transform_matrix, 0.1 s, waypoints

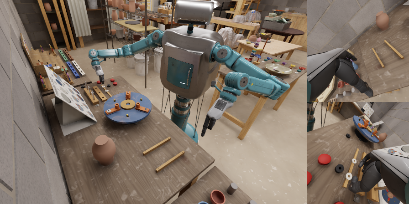R 445 -508 54, 0 0 -100, 37 93 0, 21, tips 17 22 107, 17 72 108, 6 44 74. L 474 387 212, 0 -1 -100, -100 -1 0, 72, tips 15 12 123, 16 -106 124, 6 -44 74. Base. Camera 1003 504 706, -61 -51 -61, -66 75 3
right matrix: -0.927 0.374 0.000 0.445 0.374 0.927 0.002 -0.508 0.001 0.001 -1.000 0.054; gripper: 0.021; thumb: 0.017 0.022 0.107; index: 0.017 0.072 0.108; middle: 0.006 0.044 0.074
left matrix: 0.010 -1.000 -0.004 0.474 -1.000 -0.010 -0.005 0.387 0.005 0.004 -1.000 0.212; gripper: 0.072; thumb: 0.015 0.012 0.123; index: 0.016 -0.106 0.124; middle: 0.006 -0.044 0.074
base: 0.000 0.000 0.000

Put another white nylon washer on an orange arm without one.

right matrix: -0.927 0.374 0.002 0.445 0.374 0.927 -0.002 -0.508 -0.003 -0.001 -1.000 0.054; gripper: 0.022
left matrix: -0.003 -1.000 -0.005 0.474 -1.000 0.003 -0.004 0.387 0.004 0.005 -1.000 0.211; thumb: 0.016 0.011 0.124; index: 0.016 -0.105 0.124; middle: 0.006 -0.044 0.075
base: 0.000 0.001 0.000
